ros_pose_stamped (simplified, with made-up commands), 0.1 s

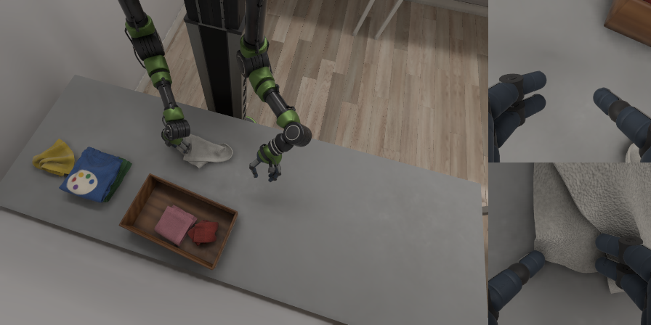R 356 -67 799, 0 6 -100, 8 100 6, 44, tips 0 -31 145, 12 31 146, -12 30 147. L 428 366 968, 42 0 -91, 17 -98 7, 42, tips 0 30 146, 12 -29 146, -12 -29 147. Base. Camera 698 362 1835, -33 -9 -94, -29 96 1
right_pose: {position: {x: 0.3558, y: -0.0674, z: 0.7992}, orientation: {x: 0.038, y: 0.999, z: 0.029, w: 0.001}}
right_gripper: {position: 0.0442}
right_thumb: {thumb_x: 0.0000, thumb_y: -0.0309, thumb_z: 0.1454}
right_index: {index_x: 0.0115, index_y: 0.0307, index_z: 0.1465}
right_middle: {middle_x: -0.0115, middle_y: 0.0301, middle_z: 0.1465}
left_pose: {position: {x: 0.4275, y: 0.3661, z: 0.9677}, orientation: {x: 0.972, y: 0.090, z: 0.216, w: 0.019}}
left_gripper: {position: 0.0416}
left_thumb: {thumb_x: 0.0000, thumb_y: 0.0301, thumb_z: 0.1457}
left_index: {index_x: 0.0115, index_y: -0.0286, index_z: 0.1465}
left_middle: {middle_x: -0.0115, middle_y: -0.0286, middle_z: 0.1468}
base: {forward: 0.0000, left: 0.0000, turn_left: 0.000}

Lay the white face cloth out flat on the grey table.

right_pose: {position: {x: 0.3556, y: -0.0658, z: 0.7967}, orientation: {x: 0.037, y: 0.999, z: 0.027, w: 0.001}}
right_gripper: {position: 0.0243}
right_thumb: {thumb_x: 0.0000, thumb_y: -0.0207, thumb_z: 0.1444}
right_index: {index_x: 0.0115, index_y: 0.0211, index_z: 0.1460}
right_middle: {middle_x: -0.0115, middle_y: 0.0209, middle_z: 0.1460}
left_pose: {position: {x: 0.4277, y: 0.3660, z: 0.9677}, orientation: {x: 0.972, y: 0.090, z: 0.216, w: 0.019}}
left_gripper: {position: 0.0421}
left_thumb: {thumb_x: 0.0000, thumb_y: 0.0303, thumb_z: 0.1457}
left_index: {index_x: 0.0115, index_y: -0.0289, index_z: 0.1471}
left_middle: {middle_x: -0.0115, middle_y: -0.0292, middle_z: 0.1471}
base: {forward: 0.0000, left: 0.0001, turn_left: 0.000}
